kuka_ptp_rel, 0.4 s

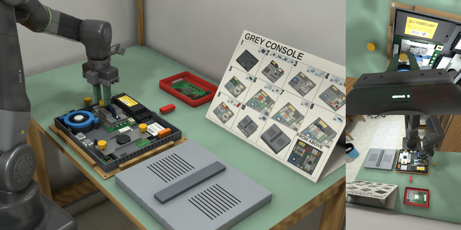R joints -24 21 98 0 62 16, 451 101 55, 0 0 -100, 13 -99 0, 28. Torso joints 300. Base. Camera -286 -892 734, 63 58 -52, 68 -73 0

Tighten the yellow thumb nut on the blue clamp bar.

PTP_REL {A1 -0.04, A2 0.17, A3 -0.23, A4 -0.03, A5 0.25, A6 -46.26}
